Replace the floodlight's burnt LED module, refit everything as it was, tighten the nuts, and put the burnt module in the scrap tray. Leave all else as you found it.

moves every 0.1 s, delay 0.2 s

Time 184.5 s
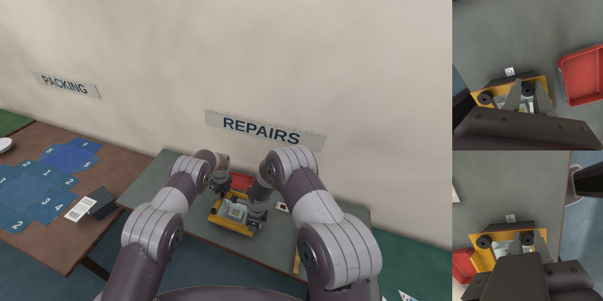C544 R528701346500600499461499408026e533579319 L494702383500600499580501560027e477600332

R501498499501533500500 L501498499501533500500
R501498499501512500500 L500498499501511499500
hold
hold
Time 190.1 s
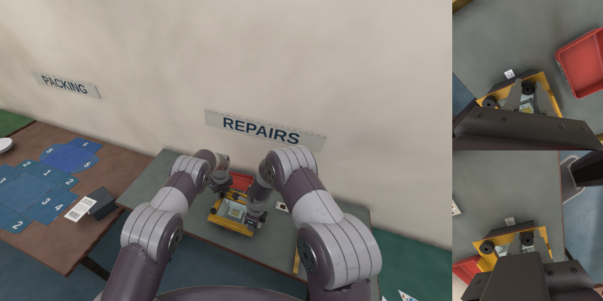C544 R527701346501600499450499413026e533579319 L494702383500600499588500548026e477599332

R500499499501534500500 L500499501501535500500
R500499499501529500500 L500499501501529500500
R500499499501516500500 L500499501501515500500
hold
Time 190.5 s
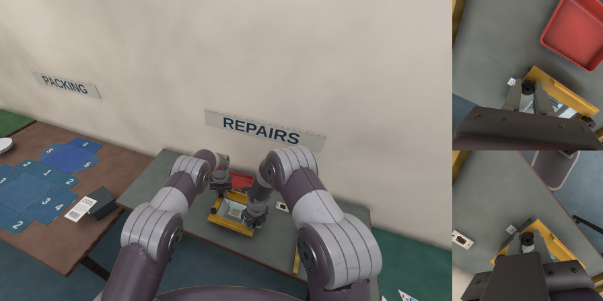C544 R528701347500600499414500450026e533579320 L494702383500600499600500497026e477599333

hold
L500499499500500500500
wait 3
R500499500501500500510 L500499499500500500510
R500499500501500500507 L500499499500500500507
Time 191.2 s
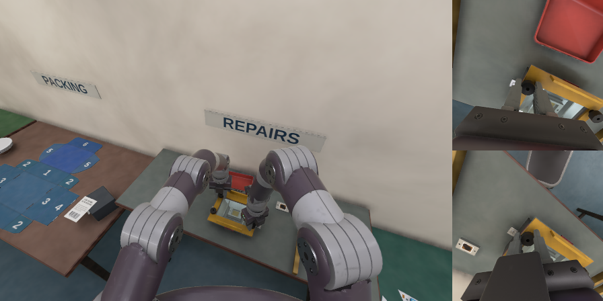C544 R527701346500600499410500457026e533579319 L494702383500600499599500489026e477599332

R500499499 L500499499500499500500
R500499498501484500500 L500499499501484500500
R500499499501460500500 L500499500501460500500
R500499499500446499500 L500499500501446499500
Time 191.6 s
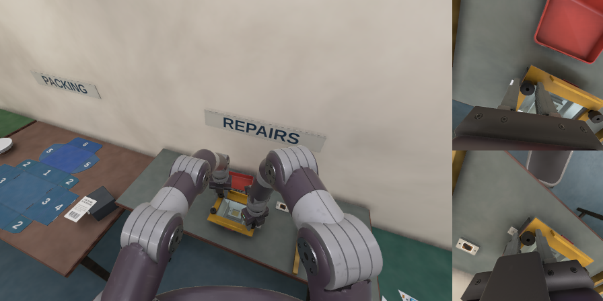C544 R527701347500600499410500457033e533579319 L494702383500600499599500489033e477599332

R500499499500443499500 L500499499501442499500
R500499499500442500500 L500499499500442500500
R500499499500442500500 L500498499499442500500
R500499499500442499500 L500499499500442499500
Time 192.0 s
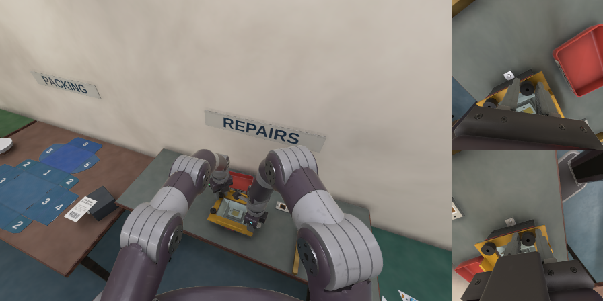C544 R527701347501600500461500408033e533579319 L494702383501600501581499559033e477599332

R500499499500442499500 L499500499500442499500
R500499499500442500500 L499499499500442499500
R499499499500442500500 L500498499500441499500
R499499499500442499500 L500499498500441500500
